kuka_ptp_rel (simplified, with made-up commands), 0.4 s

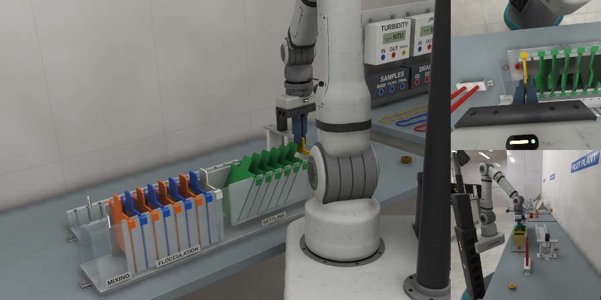R joints 77 2 133 0 46 -27, 139 -330 975, 0 0 -100, 76 65 0, 3. Torso joints 461. Base. Camera 138 931 1422, 14 -93 -35, -99 -13 -7

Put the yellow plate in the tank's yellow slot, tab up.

PTP_REL {A1 -0.04, A2 1.03, A3 0.53, A4 -0.04, A5 -1.47, A6 0.04}
GRIP(13.1)
